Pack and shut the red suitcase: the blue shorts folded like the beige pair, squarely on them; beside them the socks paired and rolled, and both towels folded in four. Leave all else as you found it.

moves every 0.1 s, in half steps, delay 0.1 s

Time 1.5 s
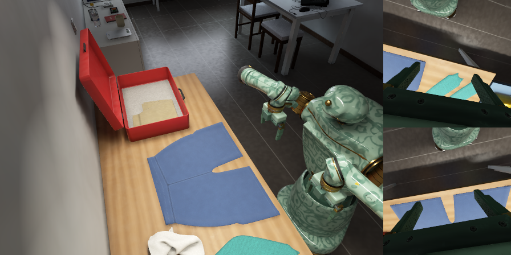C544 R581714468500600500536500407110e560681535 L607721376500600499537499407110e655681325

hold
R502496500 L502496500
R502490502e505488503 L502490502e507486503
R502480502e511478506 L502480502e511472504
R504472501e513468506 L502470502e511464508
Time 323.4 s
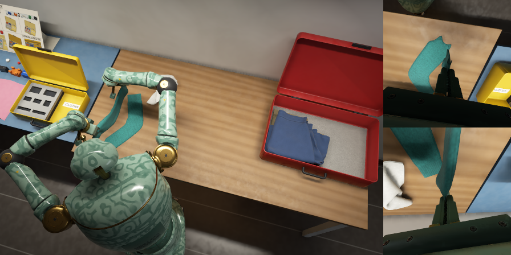C564 R404827477499591542400500496003e473771432 L376829402506598516406500535004e317773347

R534474487 L536474485
R539488486 L541486486
R541494486 L541492486
R541494486 L541494486499502499500
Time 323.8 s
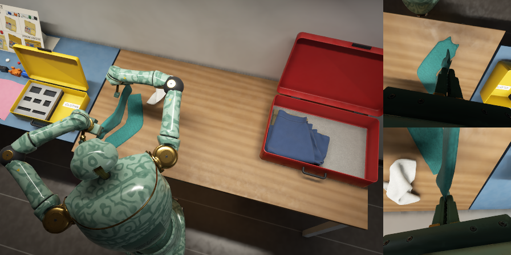C564 R411822475499591542400500496003e481768430 L383824399506598516406500535004e321767349

R541492486 L540494484
R541494486 L541494486
R544496486 L544496486
R547498486 L549500484
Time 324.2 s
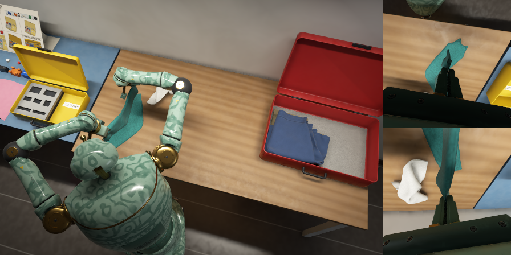C564 R420821472499591542400501496003e491768429 L392822396507598516407500536004e326764351

R549502484 L551502484
R550502486 L550502486
R550502486 L550500486
R550500486 L549500484
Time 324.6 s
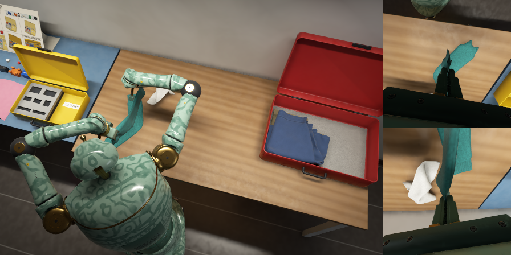C564 R431821469499591542400501496003e501770425 L403823394506599516407500536004e334762355

R550500486 L549500484
R546500487 L546502487
R527500491 L530500491
hold
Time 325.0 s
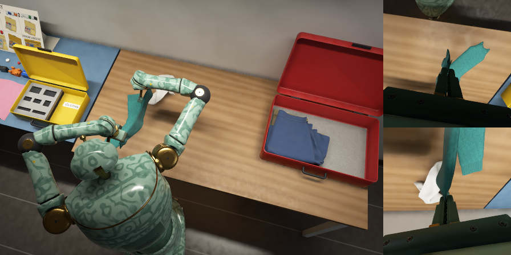C564 R441821467499591542400501496003e511773421 L413823391506598516407500536004e342760358

hold
R499500499
R501500499499500501500
L500500500499500501500
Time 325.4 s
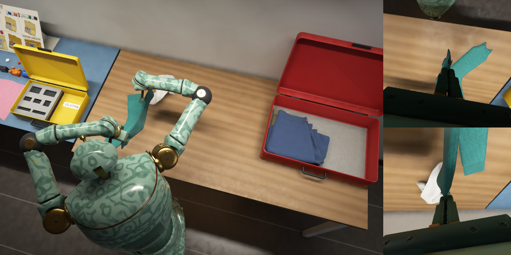C564 R442821466499591542400501496003e512773421 L414823391507598516407501536004e343760358

hold
hold
hold
hold
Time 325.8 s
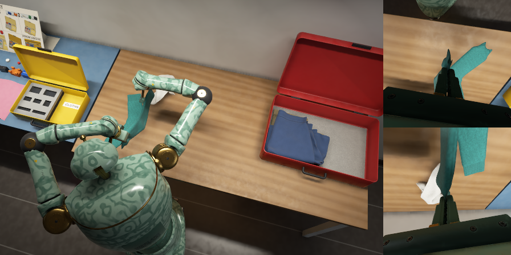C564 R443821466498591542400500496003e512773421 L414823391506599515407500536004e344760358

hold
hold
hold
hold
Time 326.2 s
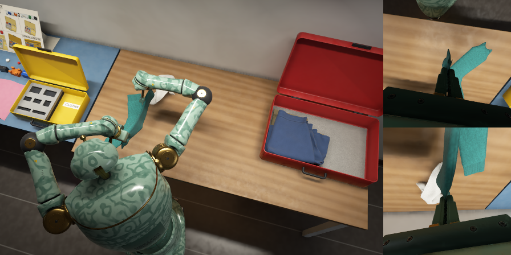C564 R442821466498591542400500496003e512773421 L414823391506599516407500536004e344760358

hold
hold
hold
hold
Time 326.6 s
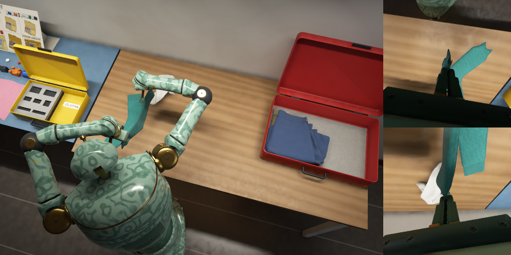C564 R442821466498591542400500496003e512773421 L414823391506599516407500536004e344760358

hold
hold
hold
hold
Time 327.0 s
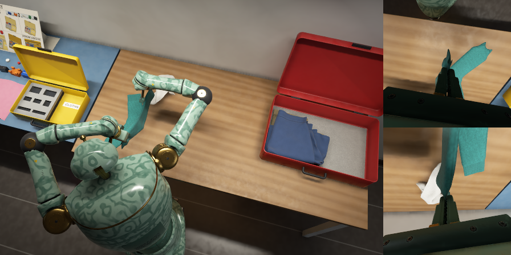C564 R442821466498591542400500496003e512773421 L414823391506599516407500536004e344760358

hold
hold
hold
R500514500 L499514499
R497530500 L499530499
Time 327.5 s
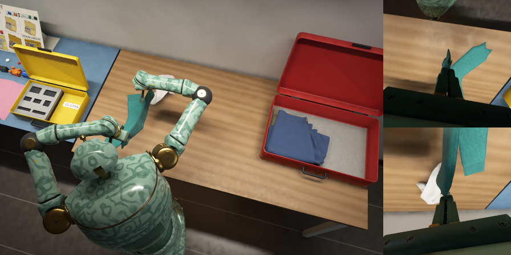C564 R442822466498591542400500496003e512773421 L414823391506599516407500536004e344760358

R497538500 L497538500
R496536501 L496536501
R489528503 L489530503
R479522506 L479524506
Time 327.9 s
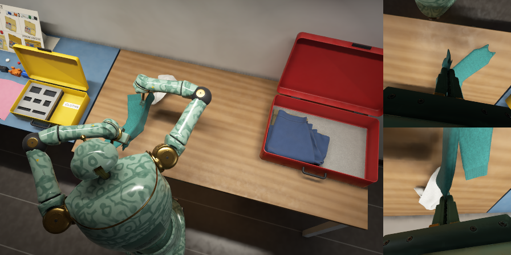C564 R442830467499591542400500496003e511776422 L413831391506599515407500536004e343764360

R474520508 L473518509
R474518508 L473518509
R474518508 L476518509
R474518508 L476518509
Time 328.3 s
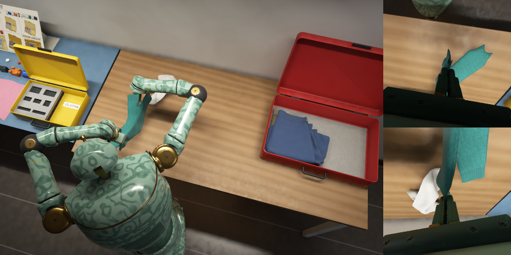C564 R436834469499591542400501496003e506776425 L408836393506599515407500536004e339767360

R476516509 L474518508
R476518509 L474518508
R474520508 L474522508
R474524508 L474524511
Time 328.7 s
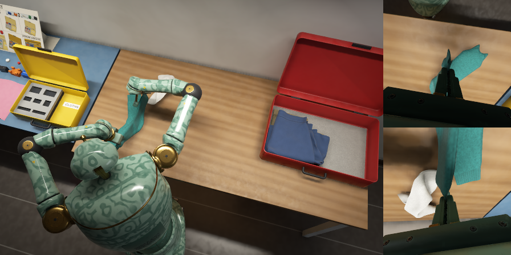C564 R430838471499591542400501496003e501777428 L402840395506599515407500536004e334771359

R473524509 L474524511
R474526508 L473526509
R474526508 L473526509
R473524509 L473524509
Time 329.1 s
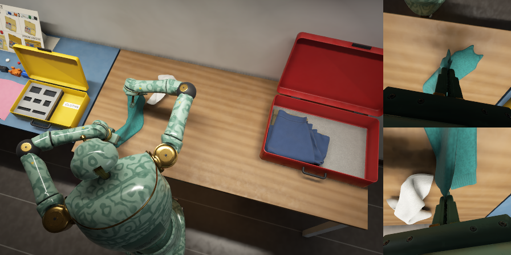C564 R425844473499591542400501496003e494779430 L396846397506599515407500536004e330776358

R473524509 L473524509503500500500
R474524508 L474526511
R477522508 L477524508
R480522508 L480522508
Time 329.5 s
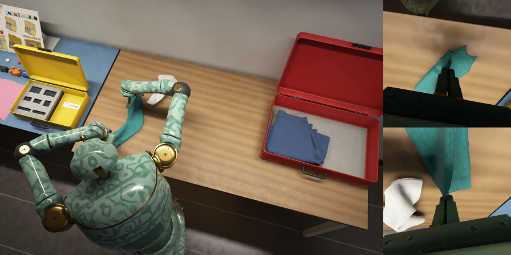C564 R419850475499591542400501496003e488781433 L391852399506598516407500536004e326780357

R480522508 L480522508
R481524507 L481524507
R480522505 L481522507
R480522505 L481522507
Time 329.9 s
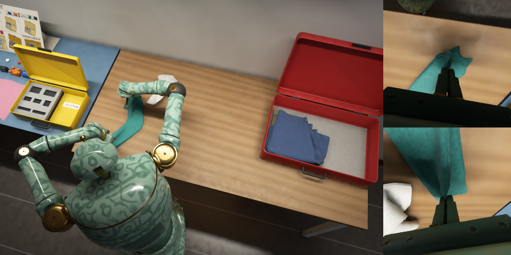C564 R414855477499591542400501496003e482784434 L386857401506599516407500536004e324785355

R481522507 L480522505
R483520505 L481520507
R489510503 L487512504
hold
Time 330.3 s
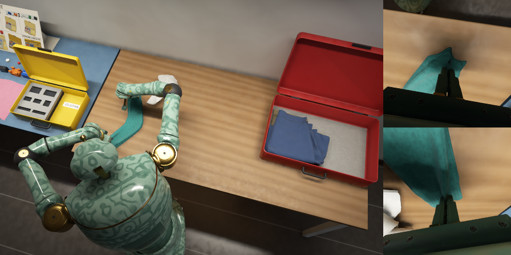C564 R410860478499591542400501496003e477787435 L382861403506599516407500536004e322789354

R500498500
hold
R499500499500500500515 L501500499500500500514
R499498499500500500507 L500498500500500500506
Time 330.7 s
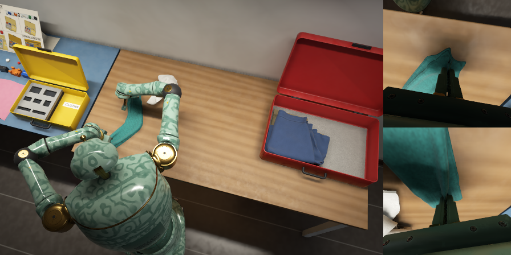C564 R410860478499591542400500496005e477787435 L382862403506599516407500536004e321789354

R499498499 L497498500500500500515
R496496498 L496496501
R496496498500500500518 L496498501500500500516
R496496498 L496498501
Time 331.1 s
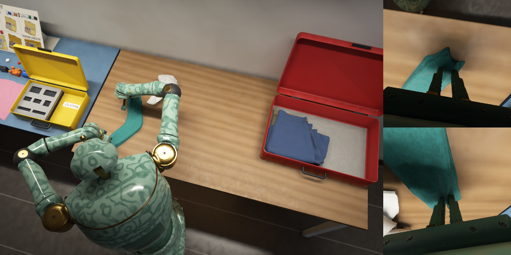C564 R409860478499591542400500496012e476787435 L381861403506599516407500536027e321789354

R494496500 L496498501
R486496500 L489496503
R479496498 L481496507
R476496498 L476496509
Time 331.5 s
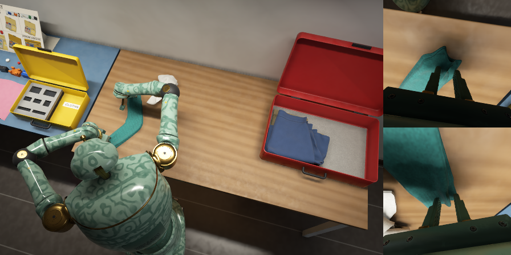C564 R407859478499591542400500496028e474787435 L379861404506599516407500536027e320789353

R476496498 L476496509
R475496499 L477496508
R475496499 L477496508
R475496499 L476496509
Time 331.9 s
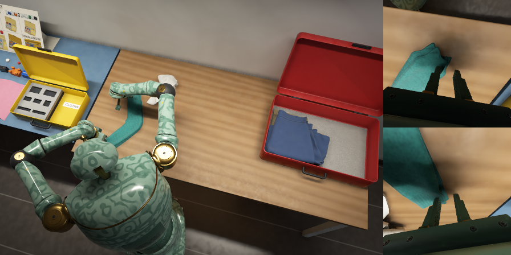C564 R402859478499591541400500496028e469787435 L374860405506599516407500536027e318789351

R477492497 L476492509
R493476496 L476472509
R507458493 L474452511
R514450492 L471444511
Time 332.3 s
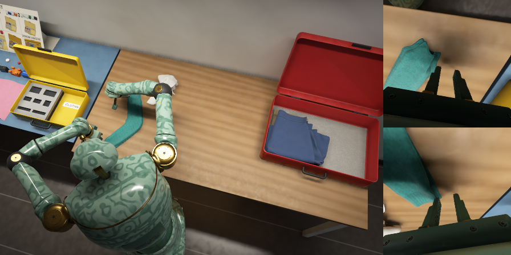C564 R399855477499591542400500496028e466786435 L369856408506599516407500536027e316788349

R514450492 L471444511
R513452493 L471442511
R513454490500502500503 L471446511500500500505
R509468483498514504500 L473460509500508500500
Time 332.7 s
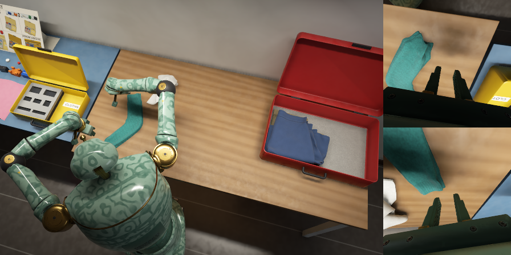C564 R401845476498591542400500496030e470780434 L362844410507599516407500536029e314782346

R505484476496526507503 L473474506500516500504
R504494472494532508500 L473484506501518501500
R502494470493532510503 L473484506503518500504
R502494470494532511500 L473484506501518499500
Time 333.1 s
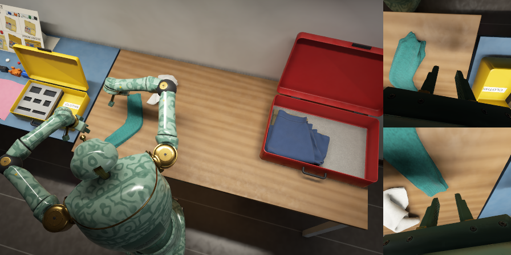C564 R403841471501592539401495515037e472777434 L357839412508598516411500546040e312780344

R502494470493532510503 L473482506500518500505
R502494470494532508500 L474484505500520500500
R504494469494532508503 L474482505503520500504
R501494469494532511500 L473482506503518500500
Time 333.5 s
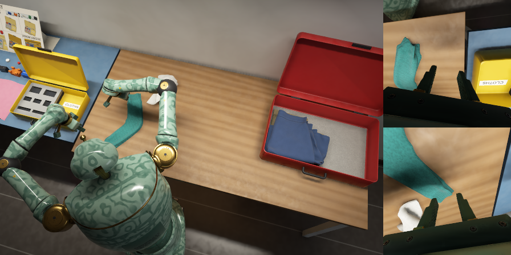C564 R403840465503594534408489538043e472777434 L351836413512598514419501558049e310781342

R501494469494532511503 L473484506500518500504
R502494470494532508500 L474484505500518500500
R502494470494532508503 L474484505503518500504
R501494469493532510500 L472484505503518500500
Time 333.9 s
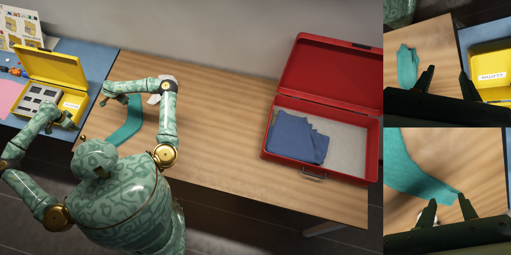C564 R403839458503596529421485560049e473777434 L345832414514598513428501569057e309782341

R502494470494532511503 L472482505500520500505
R501494472494532511500 L473482506500520500500
R501492472493532510503 L474482505501518501504
R501494469494530508500 L474484505503518500500
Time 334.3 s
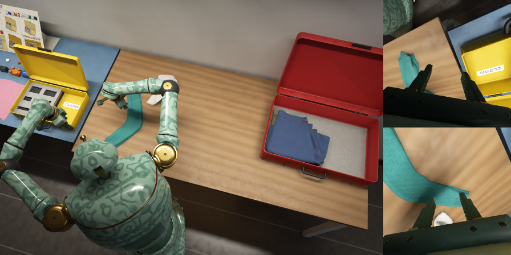C564 R404838452502597524439482577055e474778434 L339828416516598512439501579066e308782341

R501494469494530508500 L474484505501518499500
R498496466496532507500 L482490504500518500500
R493498463498534504500 L490494504500516500500
R488500461500534503500 L497498503501516499500
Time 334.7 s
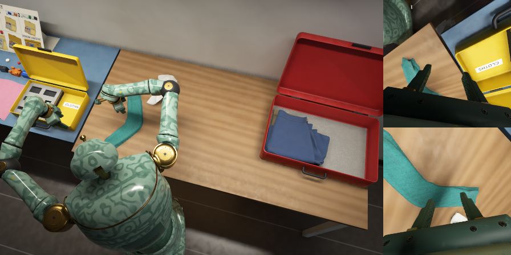C564 R403837445502598520460482590055e475780434 L334826417518598510450500587066e309783341

R487498460500534503503 L496498501501516499500
R490498460500534503500 L494498503500516500500
R490500460500532503500 L494498503500516500500
R490500460500532503500 L496498501501516499500
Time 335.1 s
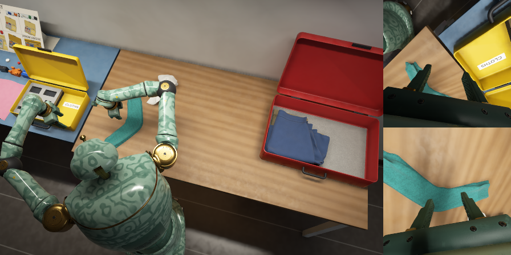C564 R401837437505598519485481597058e471780434 L333826417520598508461501592066e310784343

R490498460501532501500 L496498501501514499500
R490498460501534501500 L496496501500514500500
R490498460500534503504 L494496503500516500500
R490498460500532503500 L494498503501516499500
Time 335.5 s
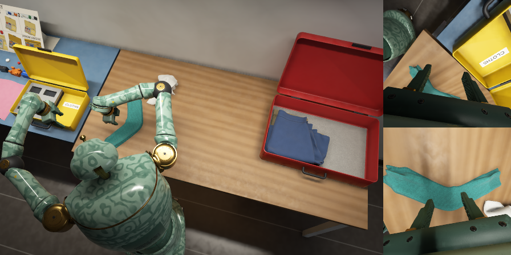C564 R398837428508598519510481598061e466781434 L332825418522597506472501596066e311784344

R490500460500532503500 L496500501501516499500
R487500460501534504500 L496498501501516499500
R487498460501534504500 L496496501500516500500
R490498460500532503500 L494498503500516500500
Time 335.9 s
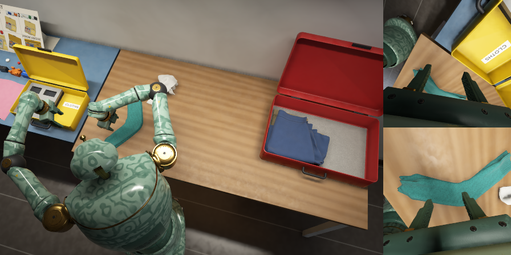C564 R396837420509598517535481592062e460783434 L330825419524597503484500599066e312785346

R490500460500532503503 L494498503501516499500
R490500460500534503500 L496498501501516499500
R488498459500534503500 L496498501500516500500
R490498460500532503500 L496498501500516500500
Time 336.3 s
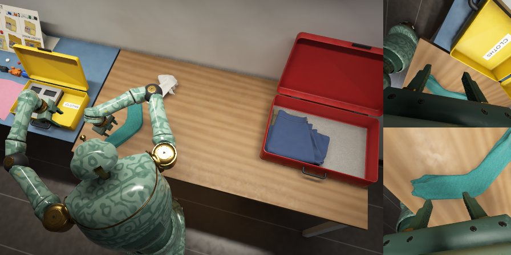C564 R394837411511598514557482580065e454785433 L329825419525597501496500600066e314786348

R490500463500530503500 L496496501501514499500
R494500476499520501500 L497498500500508500500
R497500491500506500504
R501498499500500500500 L500498500500500500500
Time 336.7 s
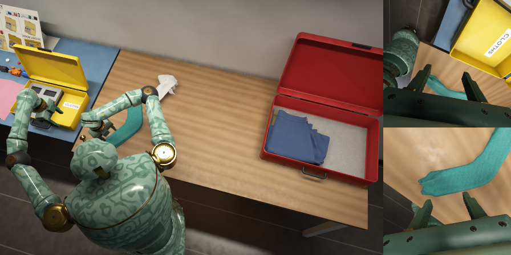C564 R392837405512599512571483569065e449787432 L328825419525597498505500600066e316786349

R500498500500500500497
hold
hold
hold
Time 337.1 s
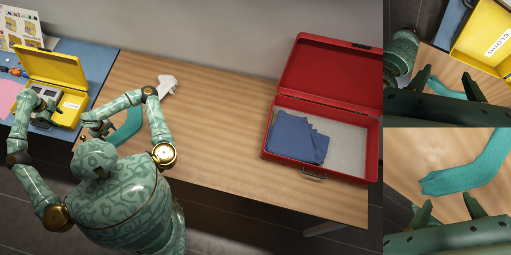C564 R392837405512598512571483569066e449787432 L328825420526597499505500600066e316786349

R501498499
hold
R503498497
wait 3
R489524491500500500497
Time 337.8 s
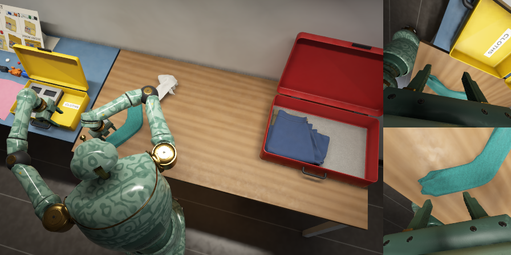C564 R392837405512598512571483569066e449787432 L328825420526597499505500600066e316786349

R475548482501502499504
R467558479503504497500
R467556479503504500497
R469556479503502500500
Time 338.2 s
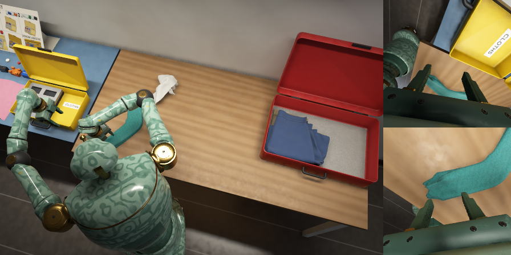C564 R386847402514598513572481567057e443792430 L328825420526597499505500600066e316786349

R472554482501502499500
R483542488
R495526494
R501520499
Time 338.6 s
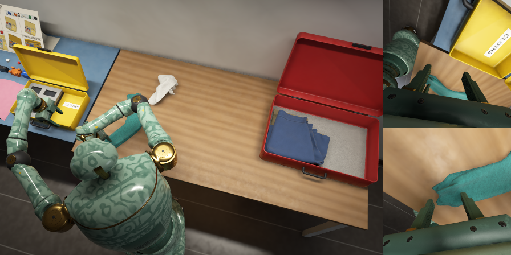C564 R382858399516598514572479566057e436799427 L328825420526597499505500600066e316786349

R501520499
R500520500
R501518499
R501510499
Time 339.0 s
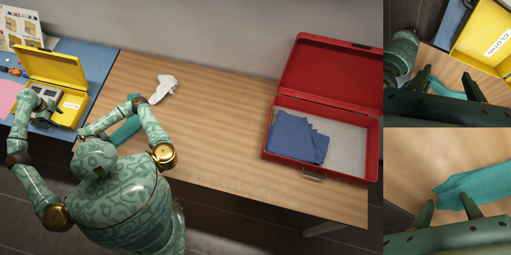C564 R382862399515598514572480566057e436802426 L328825420526597499505500600066e316786349

R501510499
hold
hold
R503510500501500499496
R504510502501500499491
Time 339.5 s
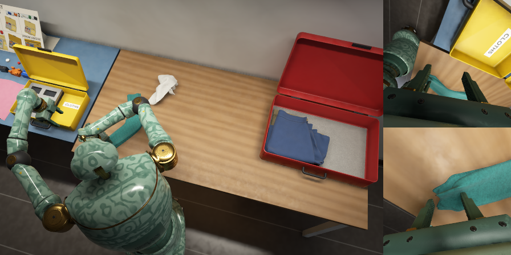C564 R382862399514598513573481566056e437802427 L328825420526597499505500600066e316786349

R507510504
R508508506503500497496
R508508506
R508508506502500496494
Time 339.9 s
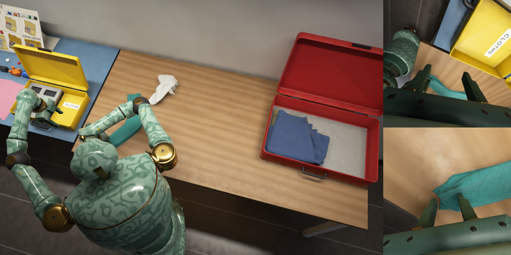C564 R382862399513598513573481566044e437803427 L328825419526597499505500600066e316786349

R510510507
R510508507503500497494
hold
R510508507503500497495
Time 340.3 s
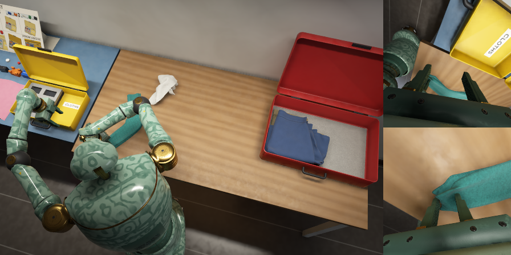C564 R382862399514598513572481566034e438803427 L328825419526597499505500600066e316786349

R511508509
R510508507503502497494
R511508509
R510508507500500497494
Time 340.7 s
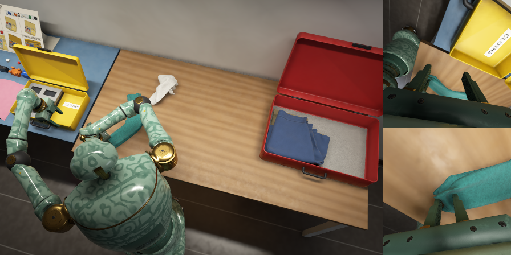C564 R383862400514598513573481566025e439803428 L328825419526597499505500600066e316786349

R510508507e504510502
R508508506503500497495
R510508507
R508508506503500497494
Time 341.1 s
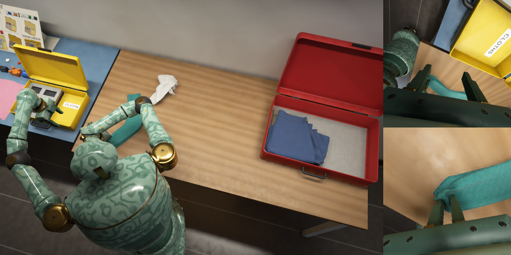C564 R384863401514598513572481566016e440804428 L328825419526597499505500600066e316786350

R510508507
R508508506501500499497
R510508507
R508508506
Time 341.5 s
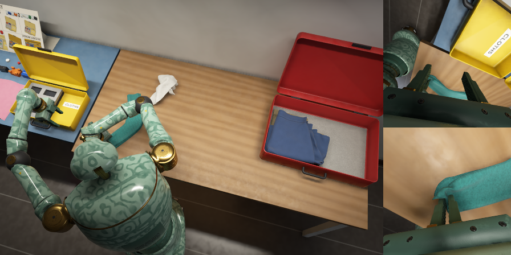C564 R385863401514598514572480566008e441804428 L328825419526597499505500600066e316786349

R508508506
R508508506
hold
hold
